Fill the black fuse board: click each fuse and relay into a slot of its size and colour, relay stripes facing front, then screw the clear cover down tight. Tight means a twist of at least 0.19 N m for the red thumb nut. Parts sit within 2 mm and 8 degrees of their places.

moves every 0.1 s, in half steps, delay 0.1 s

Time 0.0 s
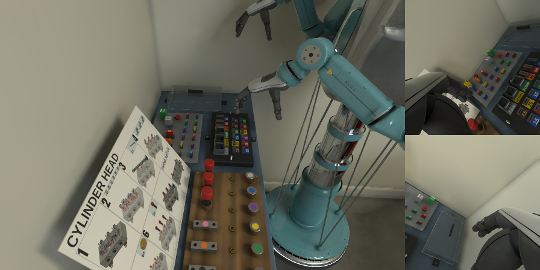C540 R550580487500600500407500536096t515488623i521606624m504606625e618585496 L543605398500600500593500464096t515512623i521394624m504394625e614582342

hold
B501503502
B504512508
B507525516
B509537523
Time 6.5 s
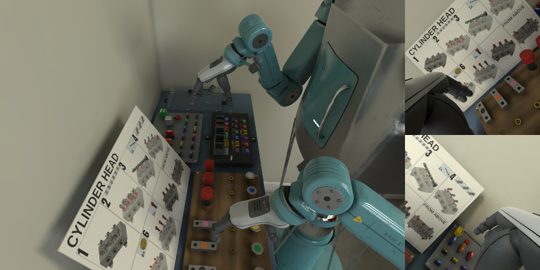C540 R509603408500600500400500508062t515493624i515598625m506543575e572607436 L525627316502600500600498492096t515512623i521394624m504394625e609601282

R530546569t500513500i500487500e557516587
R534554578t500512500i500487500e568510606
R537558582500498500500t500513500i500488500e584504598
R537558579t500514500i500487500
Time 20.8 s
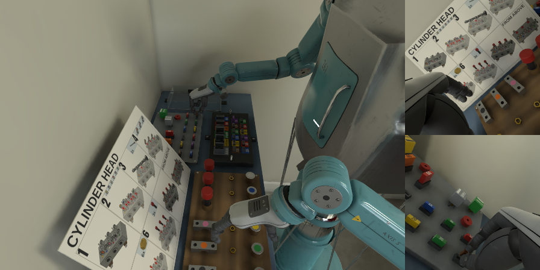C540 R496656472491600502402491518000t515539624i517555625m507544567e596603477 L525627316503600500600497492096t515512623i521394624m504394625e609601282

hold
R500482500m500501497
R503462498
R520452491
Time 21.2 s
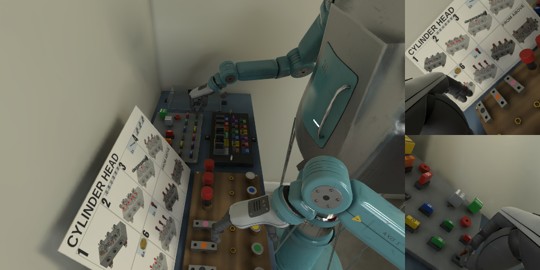C540 R496653472491600502402491518000t515539624i517555625m507544564e597602478 L525627316503600500600497492096t515512623i521394624m504394625e609601282

R542454481
R565472468
R581490459e572496499
R589500453
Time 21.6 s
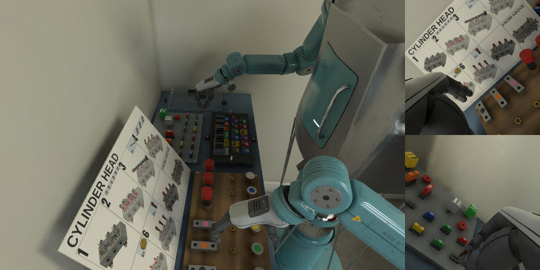C540 R507645466491600502402491518000t515539624i517555625m507545563e608601479 L525627316503600500600497492096t515512623i521394624m504394625e609601282

R590500455
R590502455
R586506456
R566520465
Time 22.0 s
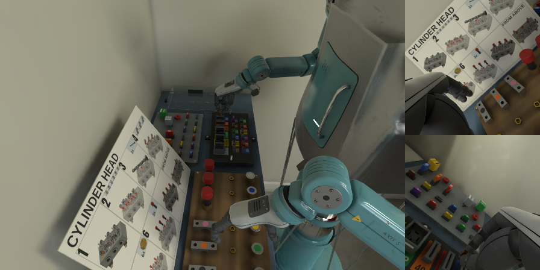C540 R526645457491600502402491518000t515539624i517555625m507545563e626599475 L525627316503600500600497492096t515512623i521394624m504394625e609601282

R543534478500500500500
R520534491
R505526497
R500514500
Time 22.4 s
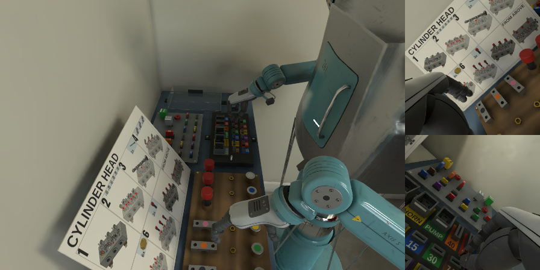C540 R534651453490600502402490518000t515539624i517555625m507545563e632599471 L525627316503600500600497492096t515512623i521394624m504394625e609601282

hold
hold
R500504500t502510497i501490496
R500510500t502512496i502487495
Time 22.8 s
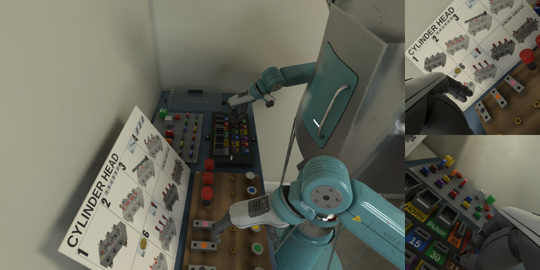C540 R534653453491600502402491518000t515539624i517555625m507545563e632599470 L525627316503600500600497492096t515512623i521394624m504394625e609601282

R500512500t502513496
R500510500
hold
R502506499
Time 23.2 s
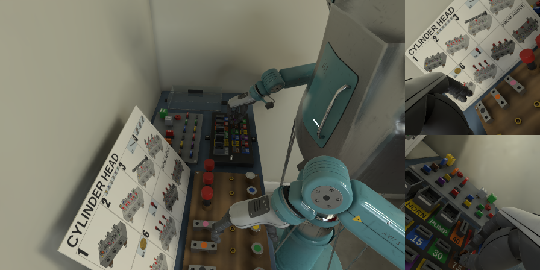C540 R534654453490600502402490518000t516540624i517554625m507545563e632599470 L525627316503600500600497492096t515512623i521394624m504394625e609601282

hold
hold
R500506500t502516493i502483492
R501508502t504528486i505472484m500500501
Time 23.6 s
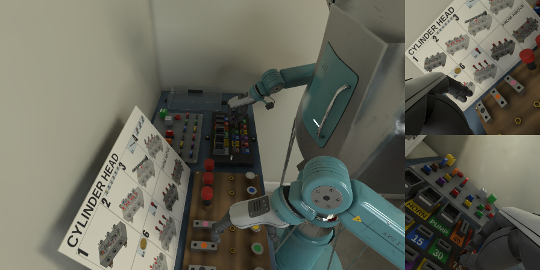C540 R534654452490600502402490518000t515540624i516554625m507545563e632599470 L525627316503600500600497492096t515512623i521394624m504394625e609601282

R503512501t506536480i508465478
R503516501t506536480i508465478
R504520502m500500499
R506522501499500498500
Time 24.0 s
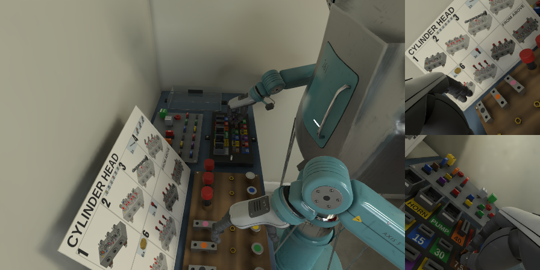C540 R534656452490599502402490518000t515541623i516554625m507545564e632600469 L525627316503600500600497492096t515512623i521394624m504394625e609601282

R507522503t506535480
R507526503
hold
hold
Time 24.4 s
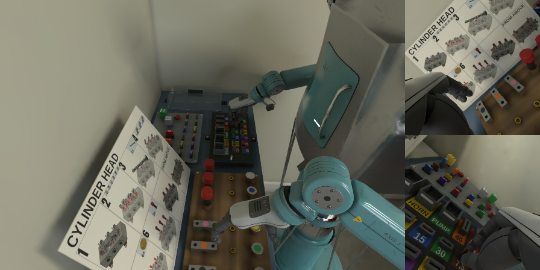C540 R535656452489599501402489518000t515541623i516554625m507545563e633599469 L525627316503600500600497492096t515512623i521394624m504394625e609601282

R503512501t504527486i506472485
R500500500t501510496i502490496
R500496500t500499500i500501500
R500494500t500499500
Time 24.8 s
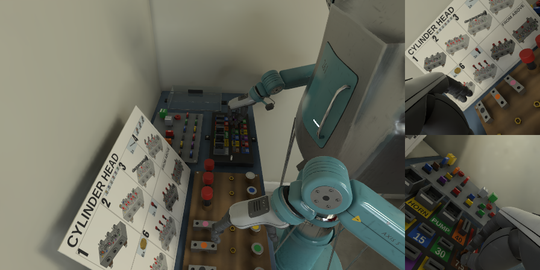C540 R535656452491600501402491518000t515540623i516556625m507545563e632600469 L525627316503600500600497492096t515512623i521394624m504394625e609601282

R500484500t500499500i500501500
R497470502t500498500i500501500
R482458505t500497499i499502499
R460454508t500496500m500500502
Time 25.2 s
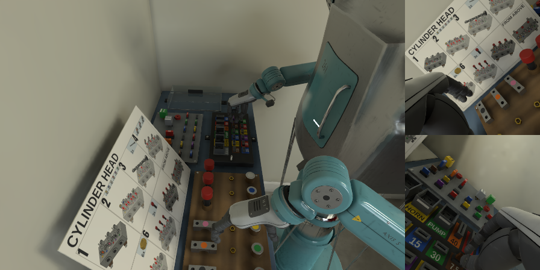C540 R534651453491600501402491518000t515538623i516557625m507545563e632599470 L525627316503600500600497492096t515512623i521394624m504394625e609601282

R429470513i499502500m500499505
R405488517t501497501i500502501m500499504e406522516
R394498519m499499507
R393502520i500501500m499500505
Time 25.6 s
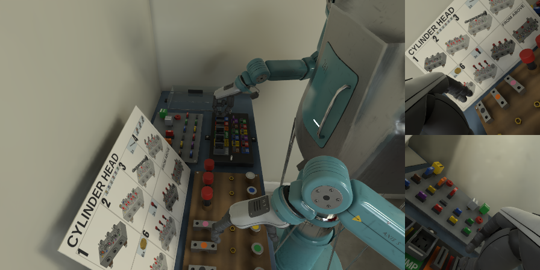C540 R515646456491600501402491518002t515534624i516560626m507543568e613603474 L525627316503600500600497492096t515512623i521394624m504394625e609601282

R396510518
R405520517m500500502
R439540510m500500502
R476556504m500500502
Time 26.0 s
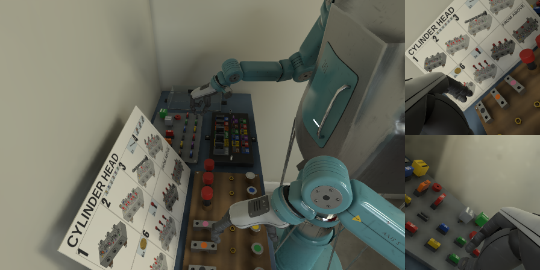C540 R497649460491600501402491518003t515534624i516561625m506543572e597605473 L525627316503600500600497492096t515512623i521394624m504394625e609601282

R497550499m500500502
R502532499
L500500500
R500506500
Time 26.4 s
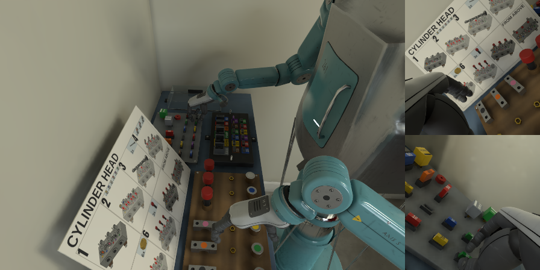C540 R495658460491600501402491518003t515534624i516561625m506543574e595606470 L525627316503600500600497492096t515512623i521394624m504394625e609601282

hold
hold
Rt500501500i500498500
Rt499504500i500496500
Ri500496500
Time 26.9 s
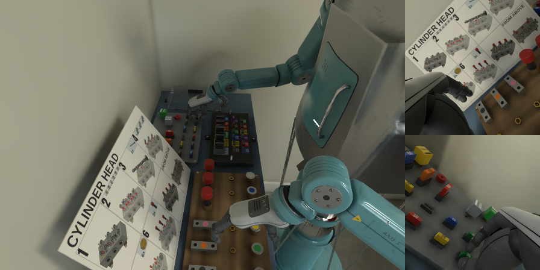C540 R495658460491600501402491518001t515535624i516559625m506543574e595606470 L525627316503600500600497492096t515512623i521394624m504394625e609601282

Rt500503500i501495500
Rt500503500i500495500
Rt500503500i500495500
Rt501500500i500499499
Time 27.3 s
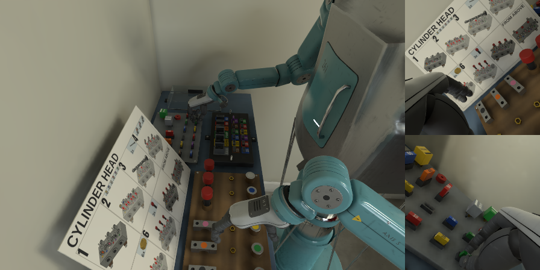C540 R495658460491600501402491518000t515537624i516555626m506543574e595606470 L525627316503600500600497492096t515512623i521394624m504394625e609601282

Rt501504499i501495498m500500499
Rt501508497i501492496m500500497
hold
Rt500509497i501492497m500500497
Rm500500497
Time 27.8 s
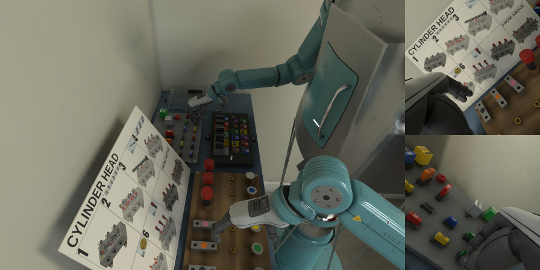C540 R495658460491600501402491518000t515538624i516554625m506543572e595606470 L525627316503600500600497492096t515512623i521394624m504394625e609601282

Rm500500497
Rm500500497
R500498500
R500496500t501508497m500500497
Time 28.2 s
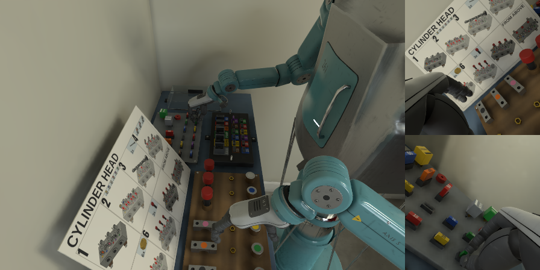C540 R495658460491600501402491518000t515538624i516554625m506544568e595606470 L525627316503600500600497492096t515512623i521394624m504394625e609601282

R500492500
R500488500
R500486500t501508498m500500497
R501490502
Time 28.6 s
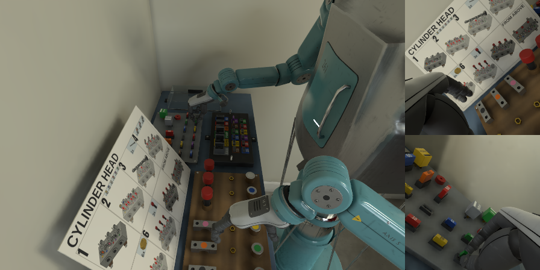C540 R495656460491600501402491518000t515538624i516554625m506544565e595606470 L525627316503600500600497492096t515512623i521394624m504394625e609601282

hold
Rm500501499
hold
R500498500
R500484500
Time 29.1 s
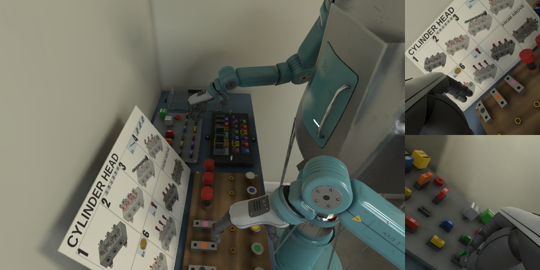C540 R496655460491600501402491518000t515539624i516554625m506545563e595606471 L525627316503600500600497492096t515512623i521394624m504394625e609601282

R503466498
R520454491
R541456482
R566472472
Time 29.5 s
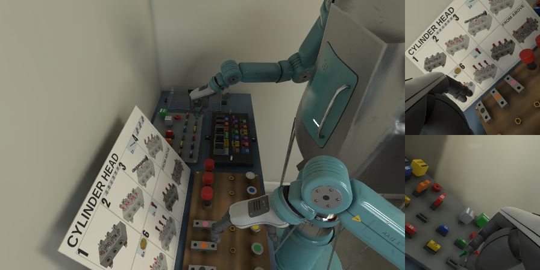C540 R500647458491600501402491518000t515539624i516554625m506545563e599605472 L525627316503600500600497492096t515512623i521394624m504394625e609601282

R583490465
R592500461
R591500459e582492492
R591502459
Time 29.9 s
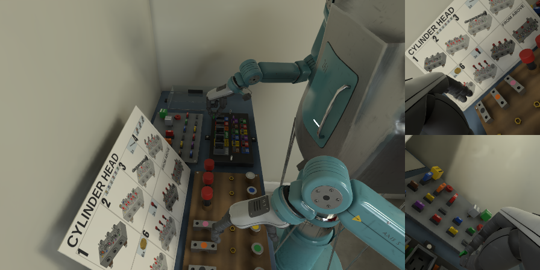C540 R518645450490600501402490518000t515539624i516554625m506545563e615605471 L525627316503600500600497492096t515512623i521394624m504394625e609601282

R586506463
R566522472
R541536482
R520536491
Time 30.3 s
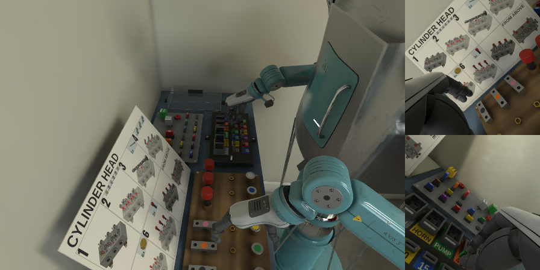C540 R533649444490600501402490518000t515539624i516554625m506545563e629602467 L525627316503600500600497492096t515512623i521394624m504394625e609601282

R506526498
R500512500
hold
R500500500
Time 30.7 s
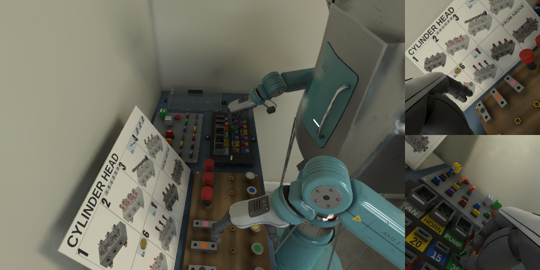C540 R534653443491600501402491518000t515539624i516554625m506545563e630602466 L525627316503600500600497492096t515512623i521394624m504394625e609601282

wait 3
R498502501501500502500t502512496i502488496
R498504501t502513495i502487495
R500508500
R503510501t502514495
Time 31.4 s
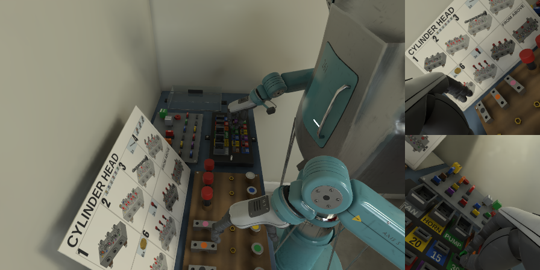C540 R533653444490599502402490518000t515539624i516554625m506545563e630602465 L525627316503600500600497492096t515512623i521394624m504394625e609601282

hold
hold
R500506500
hold
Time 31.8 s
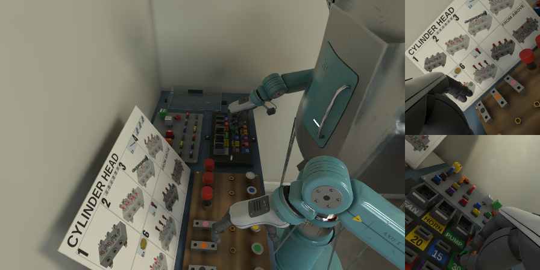C540 R534654444490599502402490518000t515539624i516554625m506545563e630602465 L525627316503600500600497492096t515512623i521394624m504394625e609601282

Rt502517494i503483493
R501506502t504528486i506471485m500500501
R501508502t506536480i508464478
R503512501t506536479i508464477
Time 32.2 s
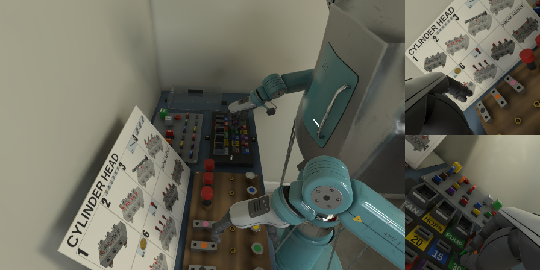C540 R534654444490599502402490518000t515540623i516554625m506545563e630602465 L525627316503600500600497492096t515512623i521394624m504394625e609601282

R503516501m500500499
R504520502i508463477
R505522504501500497500i508463476
R505524504
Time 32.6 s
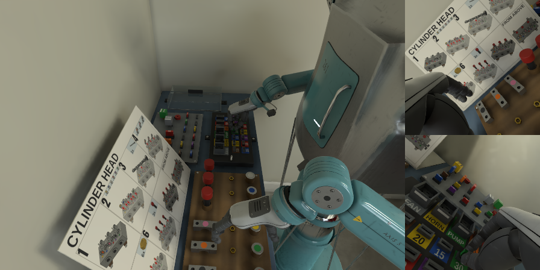C540 R534656443489599502402489518000t515541623i516554625m506545563e631602465 L525627316503600500600497492096t515512623i521394624m504394625e609601282

R507526503
hold
hold
hold
R502510503t503518492i504479490
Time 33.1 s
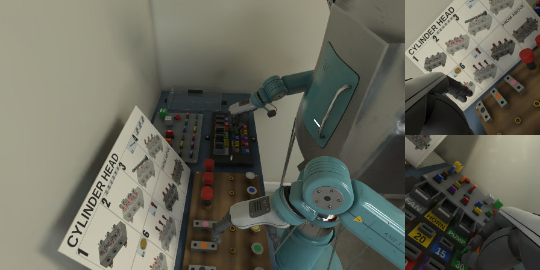C540 R534656443489599502402489518000t515542622i516554626m506545563e631602464 L525627316503600500600497492096t515512623i521394624m504394625e609601282

R500500500t500501500i500499500
R498496501t500499500i500501500
R500494500t500499500i500501500
R500486500t500499499i500501499
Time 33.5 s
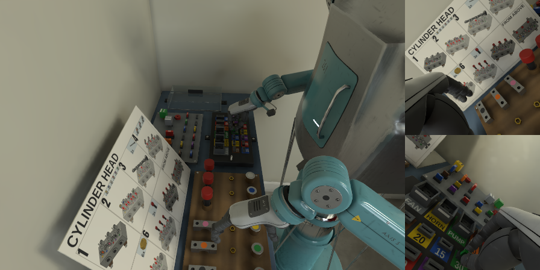C540 R534655443491600502402490518000t514539623i516557626m506545563e631602465 L525627316503600500600497492096t515512623i521394624m504394625e609601282

R496474501t500498499i500502499
R478464503t500497499i500504499
R457462505t500497500m500500502e454512514
R430476507t500497501m500499505e427520511
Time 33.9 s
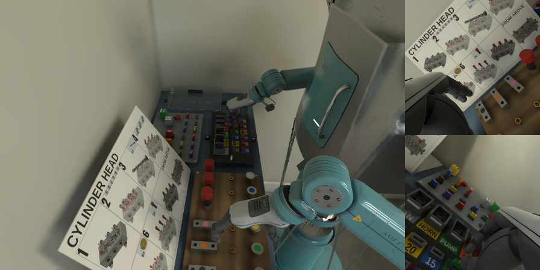C540 R529648444490600502402490518001t514537622i516560625m506545563e626604466 L525627316503600500600497492096t515512623i521394624m504394625e609601282

R409492509t501497502m500499504e409524502
R397500510m500499507
R397500510m500500505
R399498511
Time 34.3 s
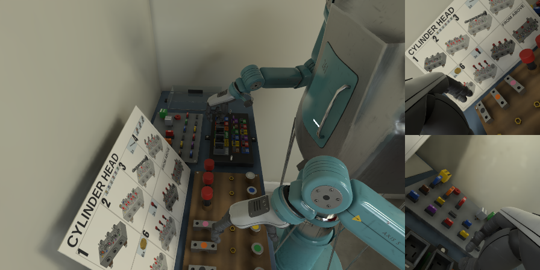C540 R509647446491600502402491518003t515534624i516561625m507543570e606608466 L525627316503600500600497492096t515512623i521394624m504394625e609601282

R400500510t500499500m500500502
R400506510m500500502
R408516507m500500502
R438534506m500500502
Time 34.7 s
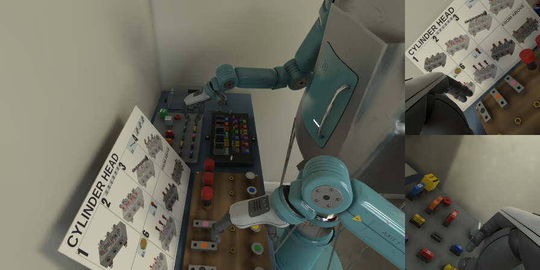C540 R490648448491600502402491518004t515533624i516561625m507543572e591608464 L525627316503600500600497492096t515512623i521394624m504394625e609601282

R472550502
R494546502
R500528500
R503514501
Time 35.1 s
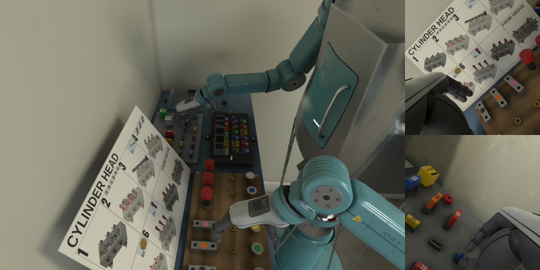C540 R484657449491600502402491518004t515533624i516561625m507543574e583608460 L525627316503600500600497492096t515512623i521394624m504394625e609601282

hold
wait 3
Rt500502500
R498502501t500504500i499497500
Rt500504500
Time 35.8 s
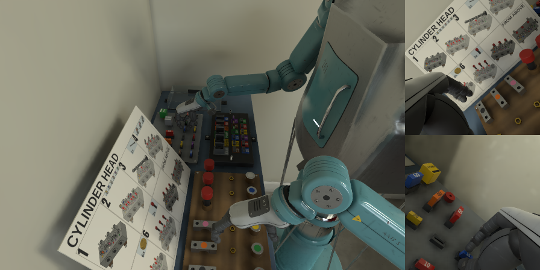C540 R484658449490600502402490518003t515534624i516561625m507543574e584608460 L525627316503600500600497492096t515512623i521394624m504394625e609601282

Rt500504500i500497500
Rt500504500i500496500
Rt500504500
Rt500504500i500496500
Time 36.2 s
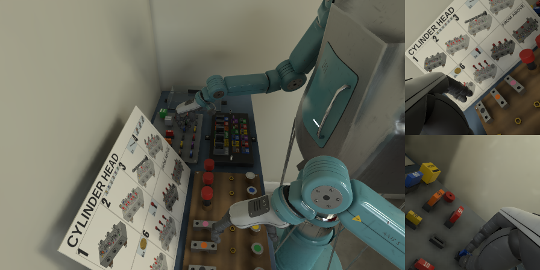C540 R484658449490600502402490518000t515538624i516558625m507543574e583608460 L525627316503600500600497492096t515512623i521394624m504394625e609601282

Rt500501499i500499499
R500500500t501505498i501495498m500500499
Rt501509497i501492497m500500497
R500496500
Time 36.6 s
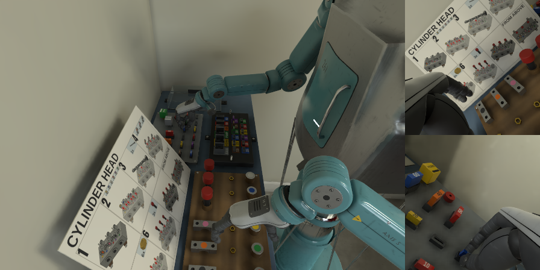C540 R484658449490600502402490518000t515539624i516556625m507543573e583608460 L525627316503600500600497492096t515512623i521394624m504394625e609601282

R500492500m500500497
R500488500m500500497
R500486500m500500497
R500490500m500500497
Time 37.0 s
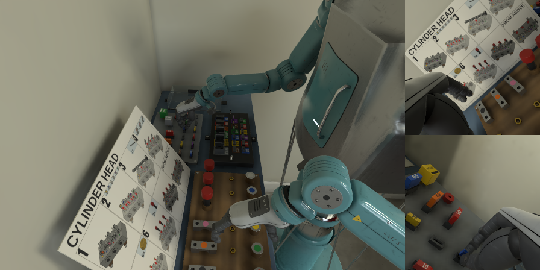C540 R484656449490600502402490518000t515540624i516556625m507544569e584608461 L525627316503600500600497492096t515512623i521394624m504394625e609601282

hold
Rm500500497
hold
R500496500
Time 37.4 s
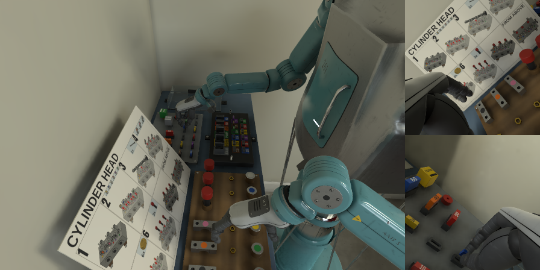C540 R484655449490600502402490518000t515540624i516556625m507544566e584608461 L525627316503600500600497492096t515512623i521394624m504394625e609601282

R500482500m500500497
R502468499
R518456495
R543454488m500501499
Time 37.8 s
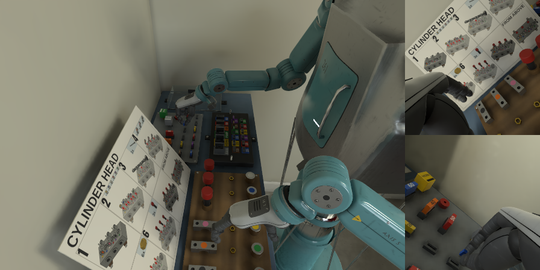C540 R485651448490600502402490518000t515540624i516556625m507544563e584607461 L525627316503600500600497492096t515512623i521394624m504394625e609601282

R569470480e555506516
R585490476
R591500474
R594500474
